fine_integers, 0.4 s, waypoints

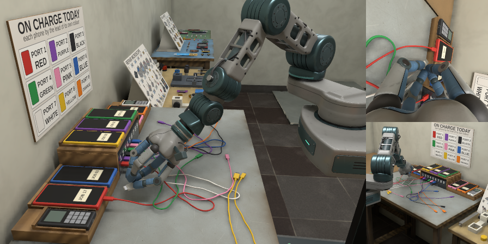R 637 223 61, 68 38 -63, 71 -53 46, 12, tips 0 -20 158, 8 0 157, 0 11 158, -9 0 156. Base. Camera 433 862 530, 11 -90 -42, -99 -12 0
63721,22298,6150,23508,14942,13344,1180,0,-2018,15838,795,0,15694,0,1062,15789,-881,0,15618,0,0,0

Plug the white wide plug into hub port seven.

61049,17401,8459,24709,13346,12833,0,0,-414,15030,-1087,0,14505,0,-972,14527,859,0,14567,2,1,-3
